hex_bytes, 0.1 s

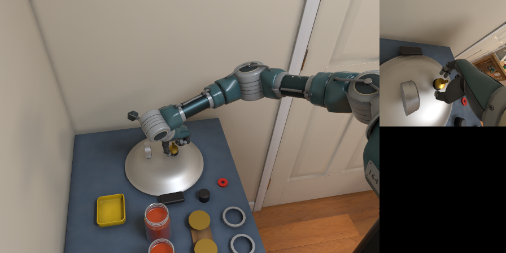R -53 860 770, 0 100 -1, 55 1 84, 46, tips 15 16 124, 24 78 125, 6 77 125, -10 40 66, -22 39 59. Base. Camera 944, 0 70 71, 100 0 0

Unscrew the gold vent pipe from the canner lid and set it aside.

80C7F680A800800800834800800800800800800800800800800800800800800800800800800
